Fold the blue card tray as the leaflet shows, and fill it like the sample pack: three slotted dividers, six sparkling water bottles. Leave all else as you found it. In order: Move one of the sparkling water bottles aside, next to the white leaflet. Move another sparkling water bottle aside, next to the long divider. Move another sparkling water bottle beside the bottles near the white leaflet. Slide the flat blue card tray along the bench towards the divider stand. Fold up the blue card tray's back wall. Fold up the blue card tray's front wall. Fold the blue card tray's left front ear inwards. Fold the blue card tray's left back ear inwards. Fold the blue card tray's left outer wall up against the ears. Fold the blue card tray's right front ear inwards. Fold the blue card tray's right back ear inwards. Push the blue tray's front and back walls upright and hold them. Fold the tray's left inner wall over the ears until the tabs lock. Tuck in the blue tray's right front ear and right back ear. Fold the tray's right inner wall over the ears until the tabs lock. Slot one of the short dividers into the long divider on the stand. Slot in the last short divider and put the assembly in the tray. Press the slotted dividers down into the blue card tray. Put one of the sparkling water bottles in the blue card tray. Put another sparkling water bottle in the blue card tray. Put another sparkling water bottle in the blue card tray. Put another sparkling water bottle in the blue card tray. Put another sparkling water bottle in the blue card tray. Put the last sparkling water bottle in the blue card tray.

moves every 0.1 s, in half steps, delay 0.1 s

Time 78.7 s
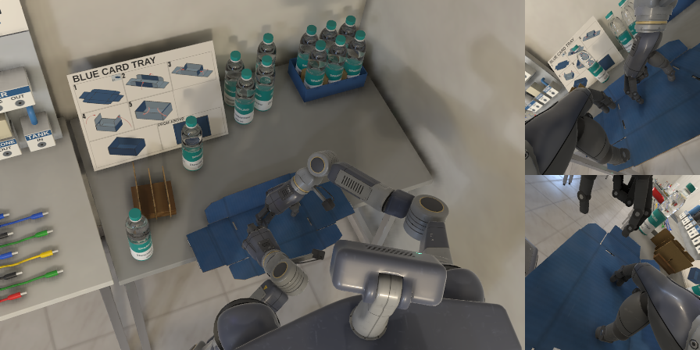C557 R537909471498600500407499462081t513499624i524595625m506596625r490540566l479539560e622849439 L523894439489596527538529412073t515497624i524410626m506409626r490460566l479460560e484890360

L523560474524500510500e452474526
Rt506502501 L517570486524500510500e466478529
L503564508519500509500
Rt506502501 L490536534512500506500
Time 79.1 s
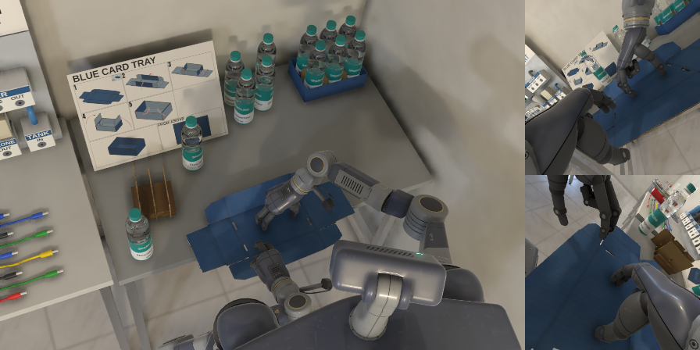C557 R537909471499600500407499462081t513499624i524595625m506595625r490540566l479539560e622848439 L527906434480587544535549420073t515497624i524410626m506409626r490460566l479460560e473884365

Rt507502501 L484502543
L488474531499500498500
L491454521495502496500
Rt507502500 L488442525489500495500
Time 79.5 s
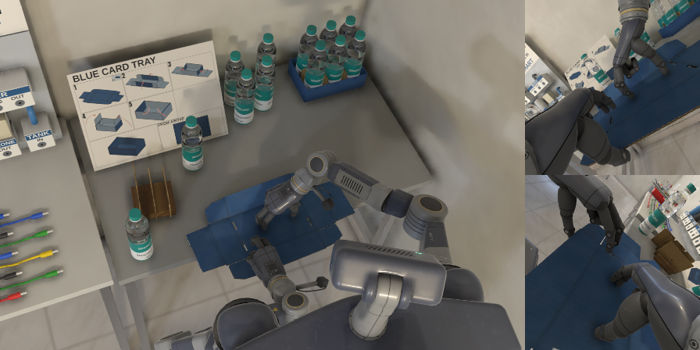C557 R537909471499600500408499462081t513499625i524595625m506595625r490540566l479539560e622848439 L524908441478585549534553423076t515500624i524410626m506409626r490460566l479460560e472883366

Rt507503500 L485440535487500495500t501494501
L482448547488500494500t501492501
Rt507503501m501495502 L477464558489500495500t501491501
L475484562489500495500t501490501
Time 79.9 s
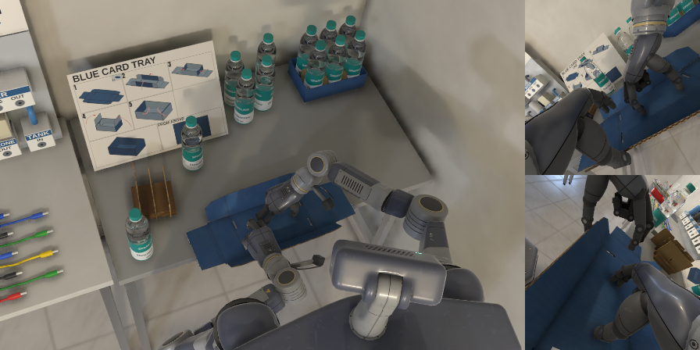C557 R537909471498600500407499462081t515498624i524595625m505595625r490540566l479539560e622848439 L521896449482589541536545418078t514503624i524410626m506409626r490460566l479460560e476885366

L475500559489500495500t501489501
Rt504502500m501495501 L479510549492500496500t501488501
L485508530t501488501
Rt502502500m501496501 L491494504500500500500t501487501
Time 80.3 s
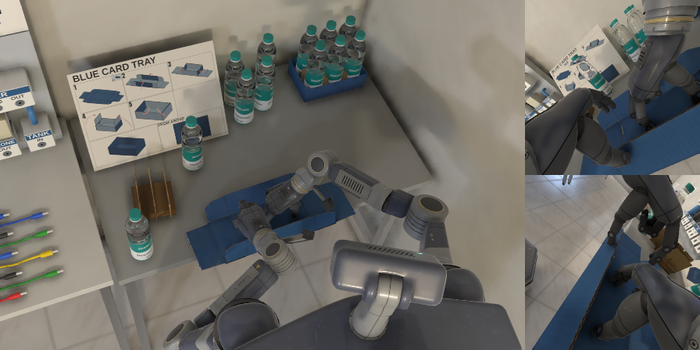C557 R537909472498600500407498463081t518499625i524595625m506595626r490540566l479539560e622848439 L516896460486593533537536415077t515501624i524410626m506409626r490460566l479460560e477885372

L494476477e491498494
Rt501502500 L493460451t500491500e491500484
Rt500502500 L486460439502500496500e480500465
Rt499502500 L474478435508500487500t500498500e452488443
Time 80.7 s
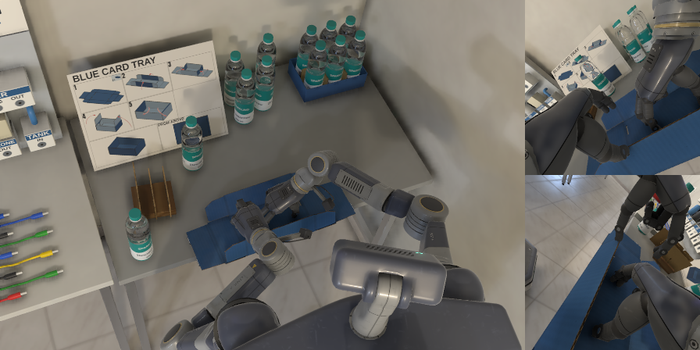C557 R537909472498600500407498463081t518499624i524595625m506595626r490540566l479539560e622848439 L515891456486593533537536415067t516491625i524410626m506409626r490460566l479460560e476884371

L465492434512498482500t500506500e422466431
Rt498501500m502496500 L464506435513498481500t499508500e400436428
Rt498501500 L462524436515498482500e397414421
Rt497501501 L464540445517498486500t500504500e424422417
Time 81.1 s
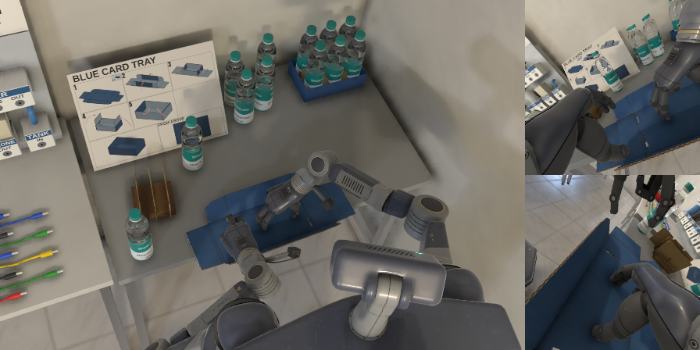C557 R537909472498600500407498463081t518499624i524595625m506595625r490540566l479539560e622849439 L508888443496591542542539418069t515493625i524410626m506409626r490460566l479460560e460877356

L478554479522496497500
Rt496502501 L493556515523494505500
L492528537
Rm501498501 L486498549500500500500
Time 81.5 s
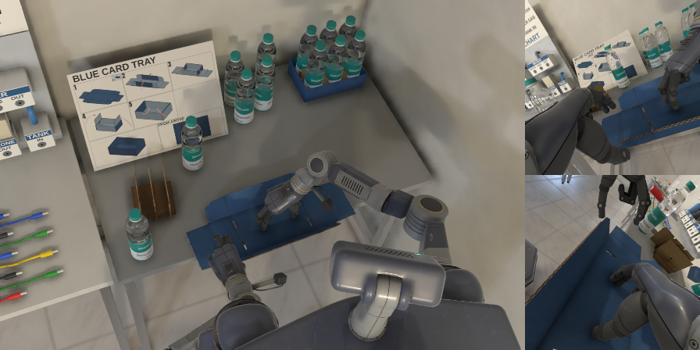C557 R537909471499600500407499463081t517498625i524595625m507594625r490540566l479539560e622848439 L503898438498583556546551427073t515497625i524410626m506409626r490460566l479460560e452868344

Rt496501500m501498502 L489484557493502497500e514518520
L501482560490502497500e525528532
Rt495501500 L517488559490502497500t500498500
L531496554490502497500t500497500
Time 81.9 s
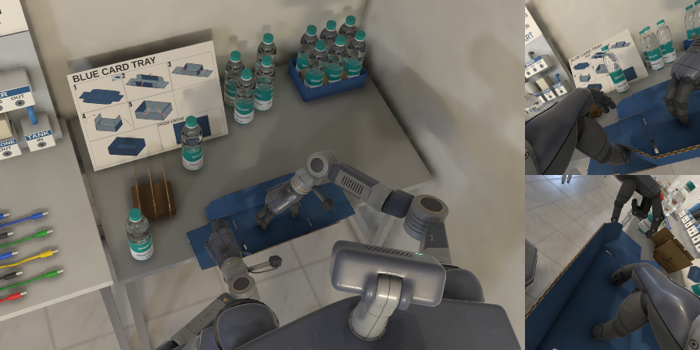C557 R537909471499600500407499464080t517499625i524595625m507594625r490540566l479539560e622848439 L501896450499585553546548425075t515499625i524410626m506409626r490460566l479460560e455872349

Rt495501499m501499501 L544502542492502496500
L560506529492502496500
Rt494501499 L566514510490502497500t502498500e541524544
L561520493490502497500e534518530
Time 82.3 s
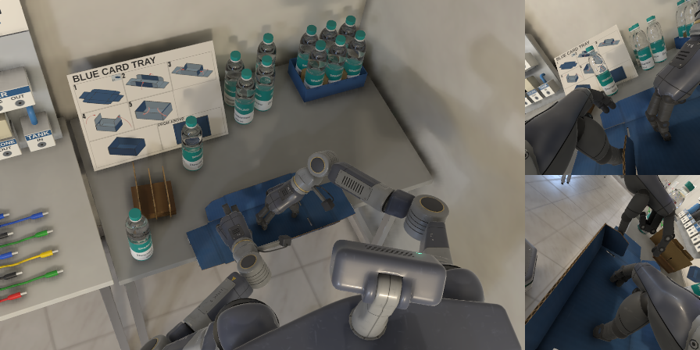C557 R537909471499600500407499464081t516499624i524595625m507594625r490540566l479539560e622848439 L510897460503588547546540421072t513497624i524410626m506409626r490460566l479460560e464879362

L547520487493502497500
Rm500499501 L527512486495502496500t502501500
L501494494
Rt497500500 L478474503t501502500
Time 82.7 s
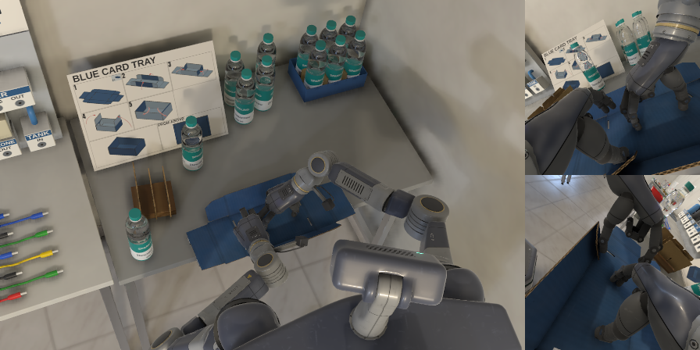C557 R537909471498600500407499464081t513499624i524595625m507595625r490540566l479539560e622849439 L520900457506591542545535418070t515495624i524410626m506409626r490460566l479460560e470882366

Rt498500500 L462450505497500500500
Rt499500500 L447436505496502498500t500503500e466474507
L439442518496502498500t500502500e460468509
Rt501500500 L434462535496500498500t499501500e464468511
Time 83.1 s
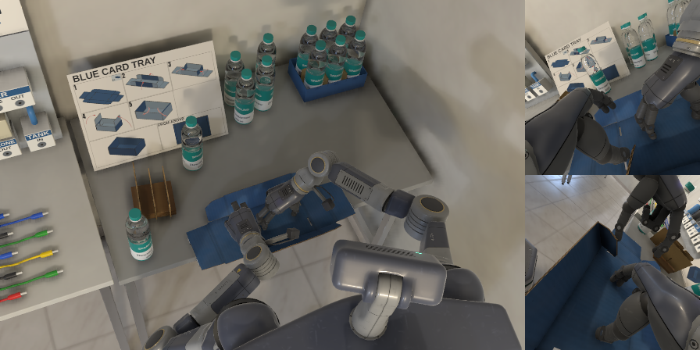C557 R537909471498600500407499463081t512499624i524595625m506595625r490540566l479539560e622849439 L513891458508591540545532417072t516497624i524410626m506409626r490460566l479460560e465879366

Rt501500501 L434488556e472472512
L434510573501500502500e479476515
Rt502500501m500500502 L436518579e483478522
Rt502500500 L436518582503500500500e487478526
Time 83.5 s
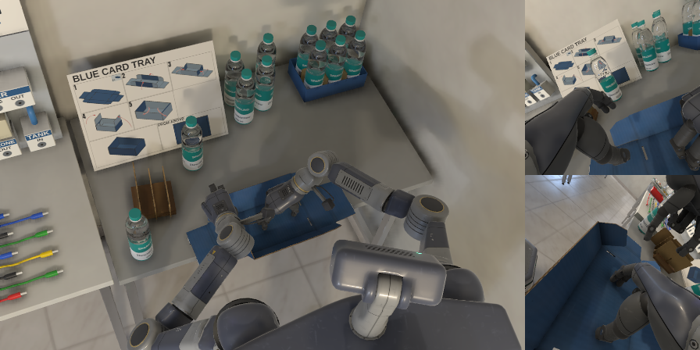C557 R537909471499600500407499463081t513499625i524595625m507594625r490540566l479539560e622848439 L497887470508592538545531416073t515497624i524410626m506409626r490460566l479460560e458872369

Rt503500500 L436518582e489476530
L440524574504498502500e494478529
Rt503500500 L456546553
Rt504500500 L480562524
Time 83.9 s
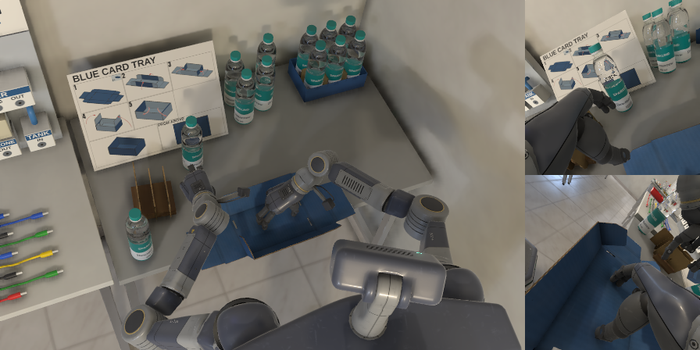C557 R537909471498600500407499463081t513499625i524595625m507595626r490540566l479539560e622848439 L483891487508592539545532417073t515497624i524410626m506409626r490460566l479460560e455867375

L506556488
Rm500501501 L523534464
Rt504500500m499501501 L528504453499500498500e504518468
L534488451494502499500t501511500
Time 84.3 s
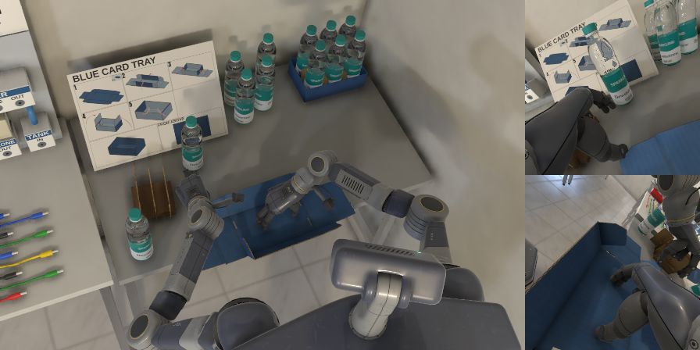C557 R537909471498600500407498462081t513499624i524595625m507594626r490540566l479539560e622849439 L481901488507591541546533417066t514490625i524410626m506409626r490460566l479460560e458872372

Rt505501500 L542482458493502497500t502516499
Rt505502501m498501501 L552488470492504496500t503519499
Rm498501501 L566494485490504497500t504518498
Rt504503501 L569496500492502499500t503511499e515496546
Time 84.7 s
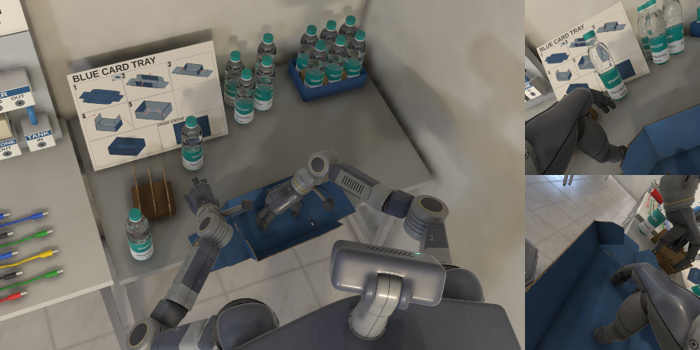C557 R537909471498600500407498462084t514496624i524595625m507596625r490540566l479539560e622849439 L489897478510593537545529415071t514496624i524410626m506409626r490460566l479460560e458872369

Rt504504501 L567504519493500497500t502506499e519492555
L557512536493500497500t502502500e524490562
Rm498499502 L544522545493502497500t502499500e523488557
Rt505504501 L527528545495502496500t502497501e521488547
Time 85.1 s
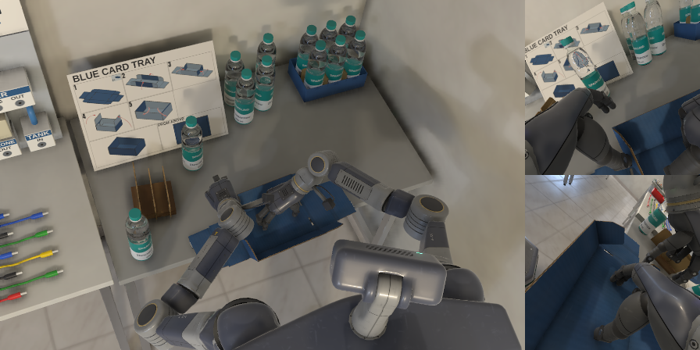C557 R538909471499600500407499462083t515497624i524595625m507597625r490540566l479539560e622848439 L503898482512594531544523413081t515506623i524410626m506409626r490460566l479460560e462871381

Rm498498502 L512518531t501496501
L502504513499500498500t501495501
Rm498497501 L488480494t501494500
Rt502503501i500499501m499499501 L476458480t500494500
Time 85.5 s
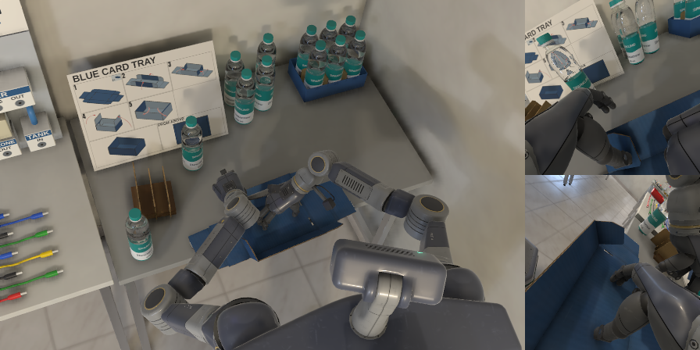C557 R538909471498600500408498462083t515498624i524595625m506597625r490540566l479539560e622848439 L507902489514595528544519412079t516503624i524410626m506409626r490460566l479460560e465869388

Rt501507501i499497501m500497500r500500499l500501499 L467440477t500495500
Rt501512501i499494501m500494500r500500497l501500497 L463434482t499497500e470476492
Rt501519501i499492500m500491500l501500497 L469448490t499499500e473474497
Rt501522501i500491501m500490501r500500497l501500497 L478466496t499501500
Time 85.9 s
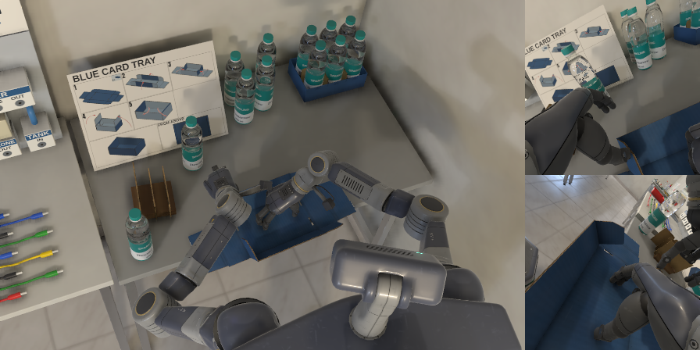C557 R538909471499600500407499462082t514498625i524593626m506597625r490540565l479539559e622848439 L500890484514595528544519412072t516496624i524410626m506409626r490460566l479460560e459866385

Rt501520500m500491500r500500497l501500497 L490482500
Rt501513500i500497500m500495500
Rt501507500i500499500m500498500r500500497l500500498
Rt501501500i500500499m500502500l500500498 L500502500
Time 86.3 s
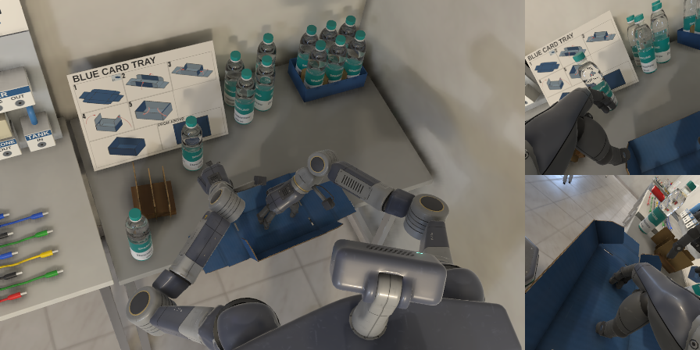C557 R538909472500600500407500463068t514506625i524591626m506589625r491540561l480539555e622848440 L497885484514595528544519412073t515497624i524410626m506409626r490460566l479460560e457864385

Rt500499500i500501500m500503500r499501498l500501498
Rt500496500i500502500m500504501l500501499
Rt500496500m500505501r499502501l500501501 L502502489501500504500
Rt500495500i500503500r500501502l500500502 L503504473502498506500
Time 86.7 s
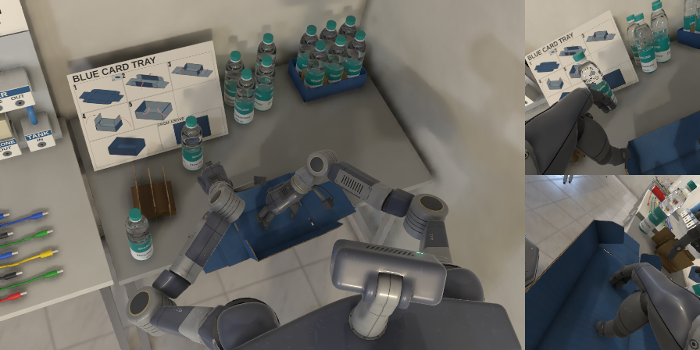C557 R538909471500600500407500463069t515506625i524591626m506589625r490540558l479540553e622848440 L497885484514595528544519412073t515497624i524410626m506409626r490460566l479460560e457864384

Rr500500503l500500503 L503506452505496511500
Rt500494500m500505501r500500503 L502510427509494516500e499530447
Rl501499502 L506514408510494517500e502536433
Rr500500502 L507516399509494520500e506536425
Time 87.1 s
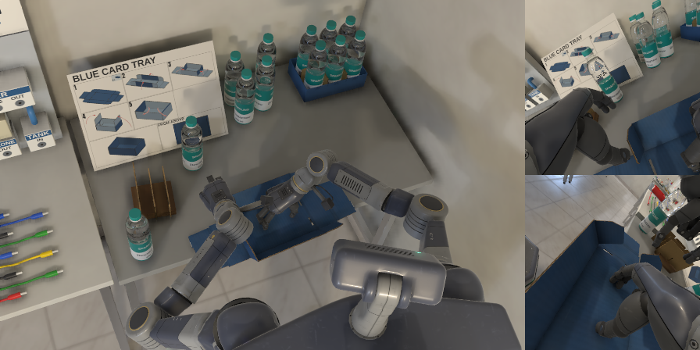C557 R537909471500600500407500463070t515505625i524593626m506589625r490541562l478540556e622848440 L497887471503594533545528415073t515497624i524410626m506409626r490460566l479460560e457868377

Ri500501500l500500501 L506516398511492522500e506528422
Rl500500501 L508516397512492524500e500516427
Rr500500501 L507526399512492524500e491502438
L507540407512490524500e484490457
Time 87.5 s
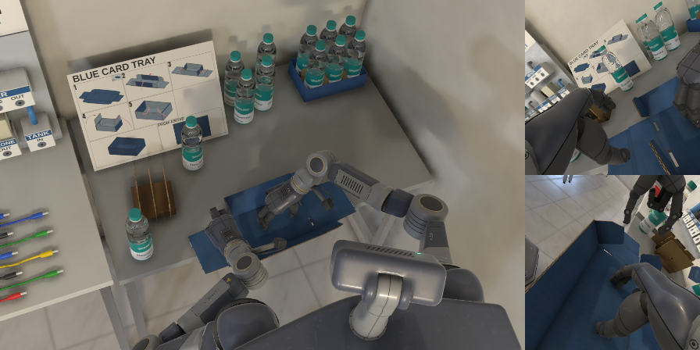C557 R537909471500600501407500463071t515505625i524594626m506589625r490541563l479539558e622848440 L499890448486590541543543421073t515497624i524410626m506409626r490460566l479460560e458875359

L509560433514492520500
L514584468515494514500
L511582502512494511500
Rl500500501 L504554527507496507500
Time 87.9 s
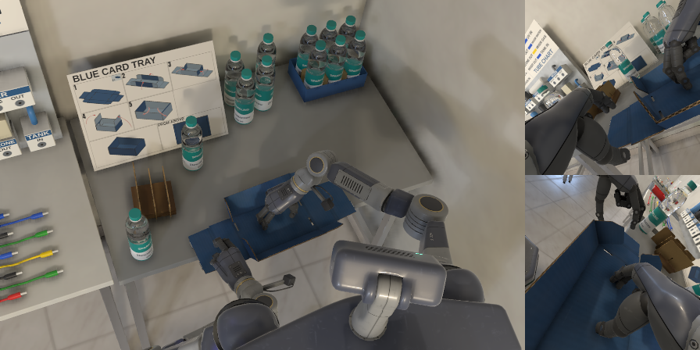C557 R537909471500600501407500463071t515505625i524594626m506589625r490541564l479539558e622848440 L500904437472582550541558429073t515497624i524410626m506409626r490460566l479460560e457874353

L499522537
Rr500500501 L498496538500500500500
L491472526500502497500
L483454510501506494500
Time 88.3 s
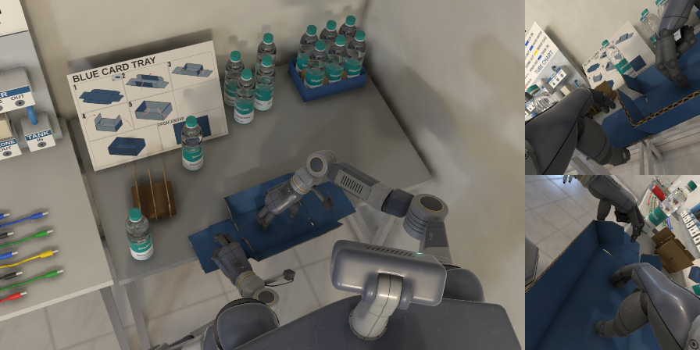C557 R537909471500600501407500463071t515505625i524594626m506589625r490541565l478539559e622848440 L500908444470580551541560431074t515499624i524410626m506409626r490460566l479460560e461877356

L470440502501510492500t500497501
L462430498501514487500t499495501
L479426505501516484500t500494501
L509426520502516486500t500493501
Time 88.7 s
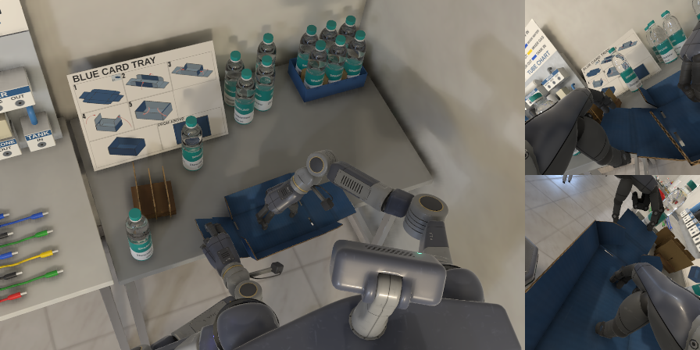C557 R537909471500600501407500463072t515505625i524594626m505590625r490541565l478539559e622848440 L494894445481582554540557428076t515501624i524410626m506409626r490460566l479460560e452869352

L537436535501516487500t501494501
L552454546499514488500t501495500
L559472546499512488500e521518561
L562490539500512490500e523516557
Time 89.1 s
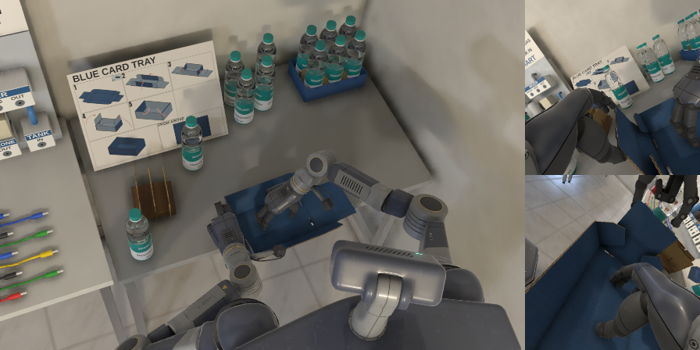C557 R537909471500600501407500463074t515504625i524594626m505593625r490541565l478539559e622848440 L502882453495583556537553424070t514495625i524410626m506409626r490460566l479460560e451868357

L559498532500510493500
L553502526500508493500t502500500
L532502517499506496500
L506498505498504497500t503501500
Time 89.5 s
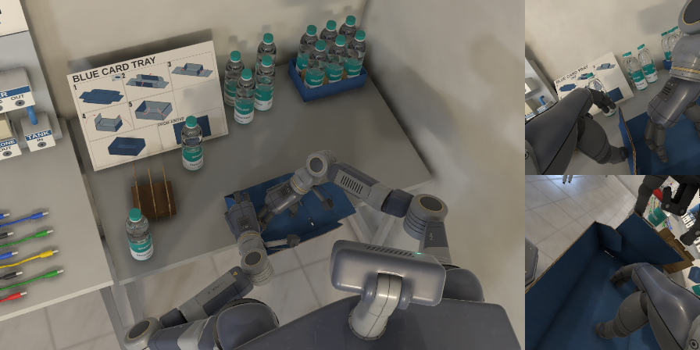C557 R537909471500600501407500463075t515504625i524594626m506594625r490541565l478539559e622848440 L514881460504583555534551421070t513494624i524410626m506409626r490460566l479460560e457871368

L475492493492502499500
L450488484484502499500t503502500e460464474
L441480483477502499500e450448481
L445470485473504500500e453436499
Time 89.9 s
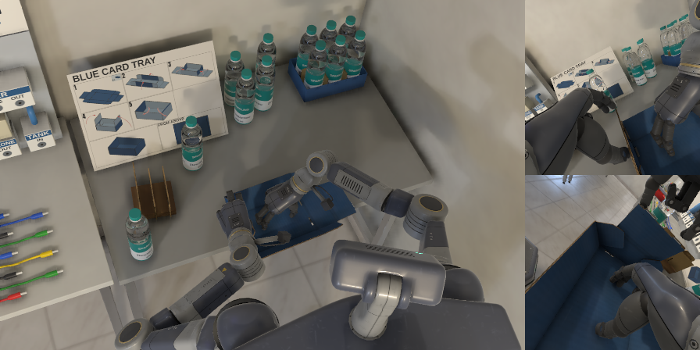C557 R537909471500600501407500463075t514504625i524594626m506594625r490541565l478539559e622848440 L507880458507588548533543416071t516496624i524410626m506409626r490460566l479460560e452867366

L461462490472504502500t501501500
L482462498473504504500t499501500
L496474501481504504500
L502488499491502501500
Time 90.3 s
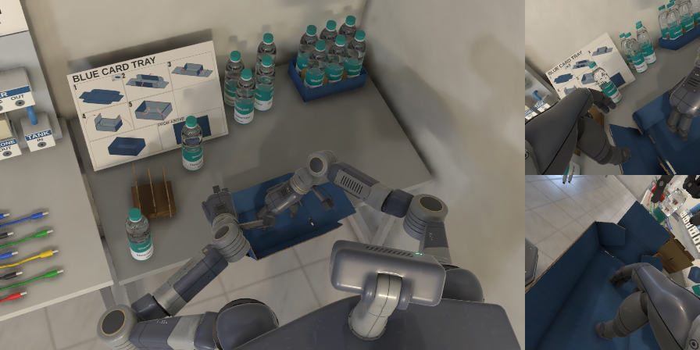C557 R537909471500600501407500463075t514504625i524594626m506594625r490541565l478539559e622848440 L500872456507595529530526408073t516497624i524410626m506409626r490460566l479460560e444854370

hold
L503500500
Lt499501500i500498500m500499500
R513512498 L507502503498506501500t499504500i500495500m500496500
R518496497499498498500 L513504505498516504500t500504500
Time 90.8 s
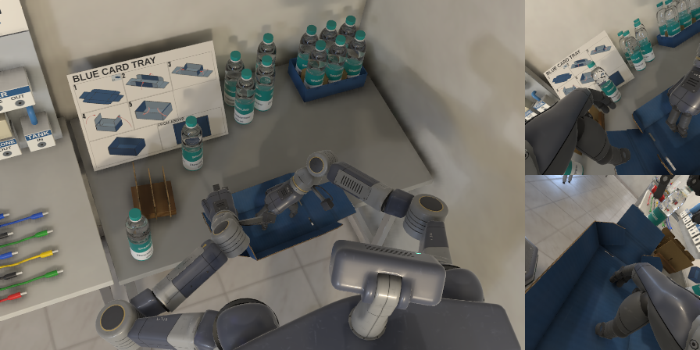C557 R537909471500600501407500463075t514504625i524594626m506594625r490541565l478539559e622848440 L500871455507596527529524407073t515498624i524409626m506409626r490460566l479460560e444852372

R522468497e521482502 L519506506496526505500
R527434496t500498500i500501500m501499500r500500501l501500501e531468505 L525506504496532505500
R531428493499508506500t500502500i500497500m500496500e546474499 L527504503497536507500
R536444492499520508500 L525506504497536507500
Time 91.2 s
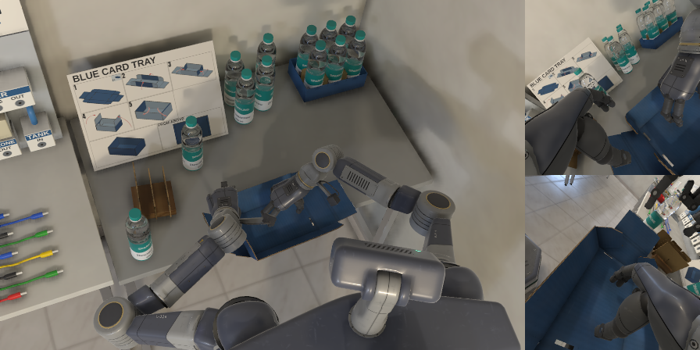C557 R541902472500600500407500462079t515500625i524594626m506595626r490541565l479539559e627845440 L504873457508597523511522403081t515502624i524405626m506405626r490460566l479460560e442849372

R538464495497528510500 L525508507496534505500e493472510
R534482496498532511500i500501500 L526508509496536505500
R530494494498534511500t500507500i500497500m500496499r500500498l500500498 L526506509496536505500
R530498494498536511500t500501500i500499500m500498500r500499500l500500499 L526506506496536505500
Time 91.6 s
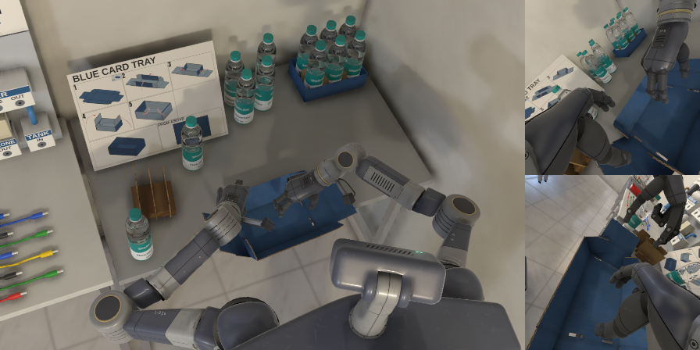C557 R549893471493600500402493481074t515503625i524592626m506591626r490541566l479539560e641844436 L509875459509598518483519403081t515502624i524405626m506405626r490460566l479460560e440843373

R530498494498536511500t501509500i500495500m500495499r500500498l500500498 L526508506496536508500
R529496492498534511500t500497499i500501499m500502500r500500501l500500501e549516458 L525508507496534508500
R529498492498534511500e547508459 L526506506496534505500
R530498494498534511500i500502500 L526506506496536505500
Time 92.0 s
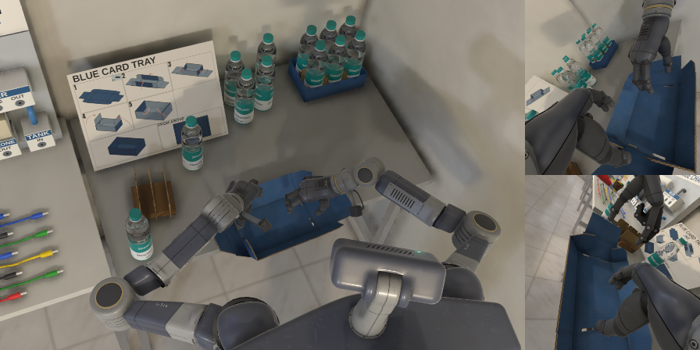C557 R554893470485599501401485505064t515508625i524588626m506587625r490540564l479539558e653849427 L514876460508599512459515410081t515502624i524405626m506405626r490460566l479460560e441838379

R529496492498534511500 L525508507496536505500
R529496492498534511500 L525508507497536507500
R529498492498534511500 L526508506497536507500
R529498492498534511500 L526506506496536505500
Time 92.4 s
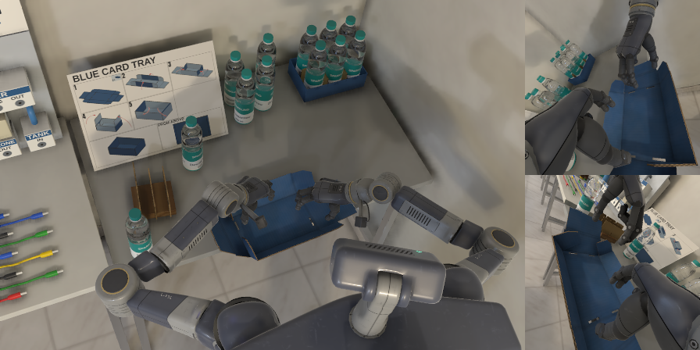C557 R561892469476597505409476535072t515503624i524591626m506590625r490540566l479539559e662851417 L520878462506600507433509426081t515502624i524405626m506405626r490460566l479460560e444836386

R529498492498534511500 L523510505495534506500
R529498492498534511500 L525516507496534508500e526496540
R527496493498536511500 L523530505497532507500
R527496493498536511500 L520552503498528504500
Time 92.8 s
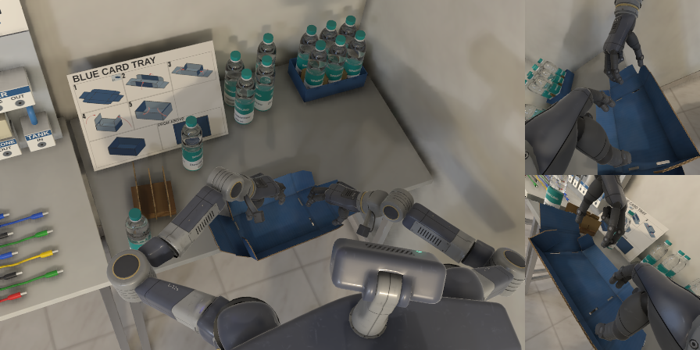C557 R567892468470595511424469557072t515503624i524590626m506590625r490540566l479539559e668856405 L526881464502600502415503447081t515502624i524405626m506405626r490460566l479460560e449836395

R529498492500534510500 L513576501497518502500
R527498490499534508500 L504592499498508501500e518542502
R526496492497534510500 L500592500
R527496493498534511500 L499580498
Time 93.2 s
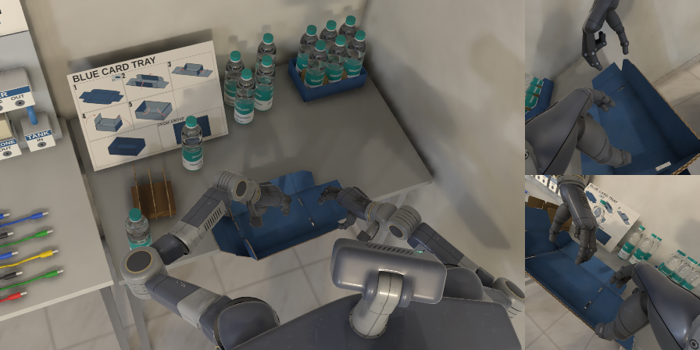C557 R573891467466592518445465576072t515503624i524590626m506590625r490540566l479539559e666868390 L529897465500600499408500460081t515502624i524405626m506405626r490460566l479460560e454843398

R524498493500532510500 L500562497
R521498492499528508500 L499542498
R514510495502518506500 L499526498
R507530500508510504500 L495524496500500503500m500498501
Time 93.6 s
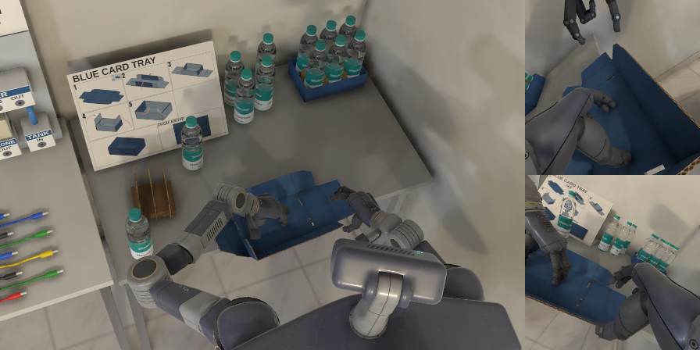C557 R579890466464589526469462587072t515503624i524590626m506590625r490540566l479539559e658879376 L529909465501600500408501460081t515502624i524405626m507407625r490460566l479460560e457851396

R495544511515506507500e485512462 Lm500497501
R482550523521506509500e473518465
R477530533517504507500e464524494 Lm499496501
R477496543506500501500e471520535 Lt499499500
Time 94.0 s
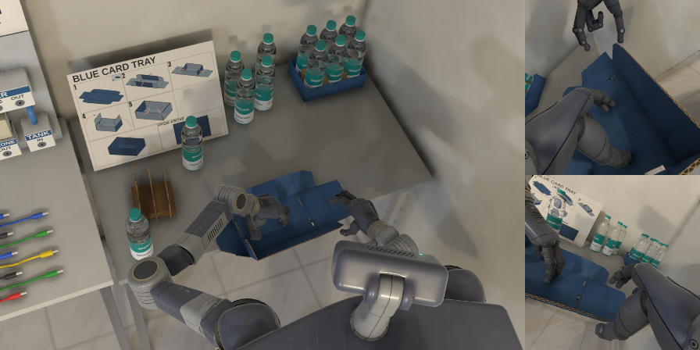C557 R578898468460584538477451584072t515503624i524590626m506590625r490540566l479539559e653882367 L529910465501600501408501460081t515502624i524405626m507407624r490460566l479460560e457851397

R473480546496498498500 Lm499495502
R467478543492498496500 Lt500499501i499500500
R453480533492498496500t501502501 Li499500499m499495502
R439486521490498497500 Lm499494502
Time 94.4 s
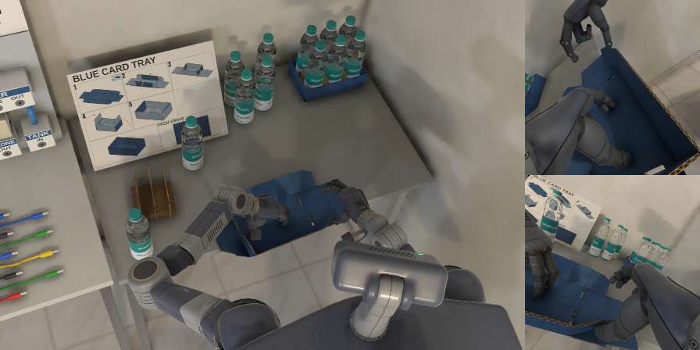C557 R572896478461584537476452584074t514501624i524590626m506590625r490540566l479539559e646886378 L529910465501600501408501460081t515502624i524405626m507407625r490460566l479460560e457851397

R432496504489498495500
R432504484489498495500t502503501 Lt499498500i501500501m499493502
R441512468490498497500
R454522456492498496500e477510492 Lm499492501
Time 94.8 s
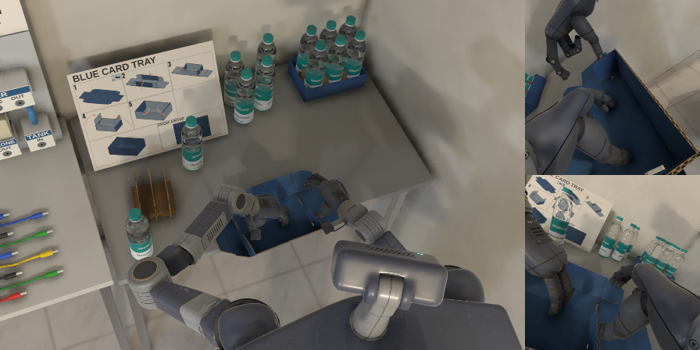C557 R558895478463588529473460587072t514503625i524590626m506590625r490540566l479539559e638887389 L529909465501600501408501460081t515502625i523404625m507407625r490460566l479460560e457851397

R473524458493498497500t502500500e483510480 Lt499499500
R486520470494498499500 Lm498492501
R500502490496498498500t501499499
R511478512 Lm498492501
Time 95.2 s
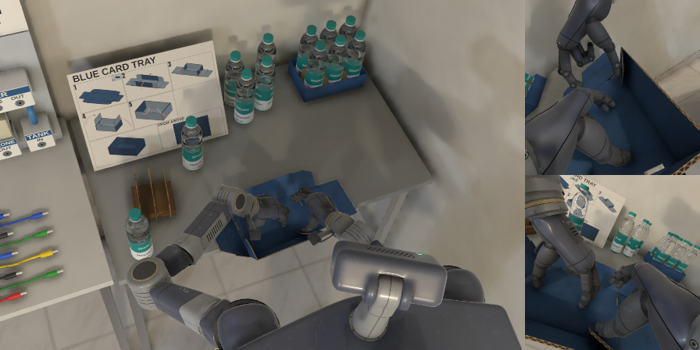C557 R552900469464590524471465589070t516505625i524590626m506590625r490540566l479539559e634890386 L529909465501600501408501460080t515501625i524405626m507406625r490460566l479460560e457851396

R525454524497500500500t500498499
R538434530494498499500
R535440546495498496500t499498500 Lt499500500m499491501
R519464572496498498500t499499500
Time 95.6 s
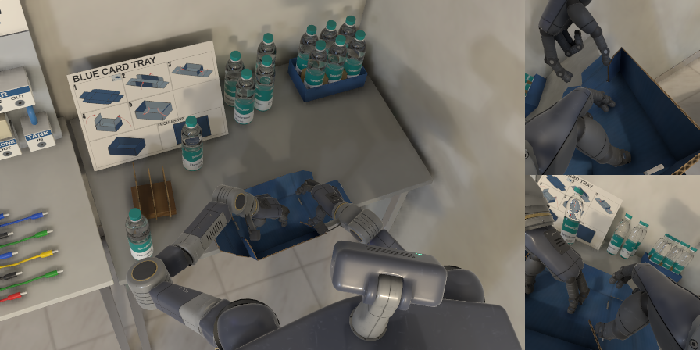C557 R557890473465591521470468590072t516504624i524590626m506590625r490540566l479539559e639885395 L529909465501600501408501460080t515501625i524405626m506406625r490460566l479460560e457851396

R503490591e510452576
R493510601e497456568
R488520604503502500500e485462562 Lm499490501
R486522605e475464559 Lt499501499
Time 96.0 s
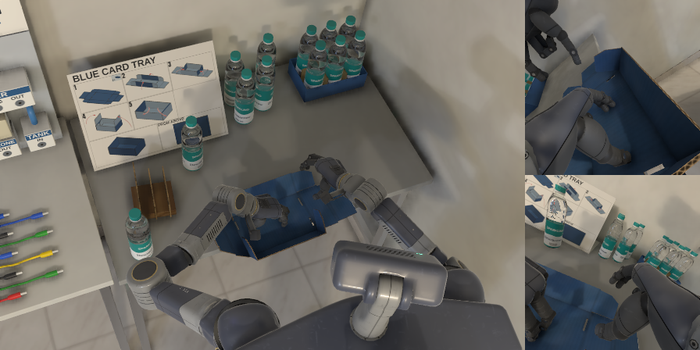C557 R558887492466592519468470590073t515503624i524590626m506590625r490540566l479539559e641875412 L529909465501600501408501460080t515501625i524405626m506406625r490460566l479460560e457851396

R486522605504502502500e470462558
R488524604
R491538587 Lm498489500
R495558559503502500500
